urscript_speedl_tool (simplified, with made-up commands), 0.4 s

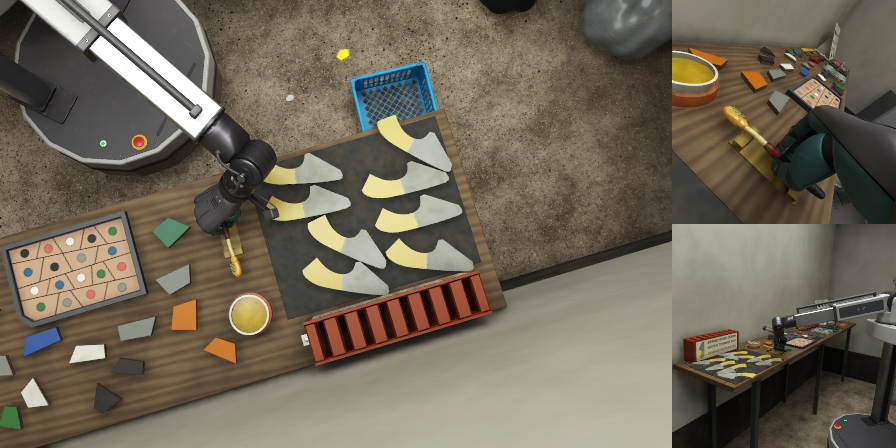R -239 1310 113, 2 99 -15, -87 -6 -48, 6, tips 15 38 122, 21 61 122, 5 56 123, -12 56 119, -28 56 107. Base. Camera 2144, 0 100 9, 100 0 0

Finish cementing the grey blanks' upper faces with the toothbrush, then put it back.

speedl(in_tool([-0.002, 0.000, 0.016, 0.00, 0.01, 0.00]), a=5)
rq_move(242)
set_thumb([0.001, -0.034, 0.013])
set_index([0.000, 0.012, 0.002])
set_middle([-0.001, 0.024, 0.012])
set_ring([0.000, 0.000, 0.000])
set_little([0.000, 0.000, 0.000])
set_base([0.000, 0.000, 0.000])
